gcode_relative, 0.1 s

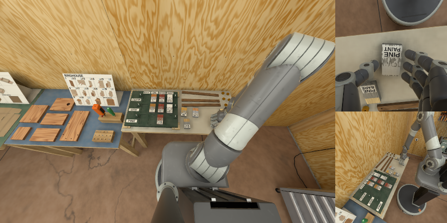R 379 -249 47, 0 0 -100, 17 98 0, 54, tips 0 -40 176, 30 38 178, 0 38 178, -30 37 178. Base. Camera 7 157 879, 50 1 -87, 1 -100 0

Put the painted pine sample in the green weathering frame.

G91 G1 X0.4 Y0.1 Z-5.3 A0.0 B0.0 C0.0 S54.4
